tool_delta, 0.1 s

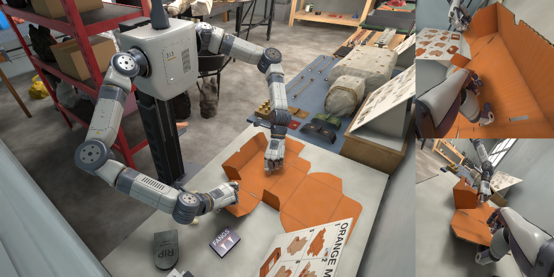R 41 728 502, 35 91 24, 73 -42 53, 34, tips 15 13 109, 15 80 110, 7 44 74, -10 40 66, -22 39 60. L 244 776 691, 18 98 -13, 50 2 87, 28, tips 16 -17 106, 16 -77 107, 6 -44 74, -10 -40 66, -21 -39 59. Base. Camera 1555, -3 65 76, 100 5 0

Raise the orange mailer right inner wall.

R502533483501501500499t500500500i500500500m500500499r500500500l500500500 L506504520497501500508t502503500i499489505m500500499r500500499l500500500
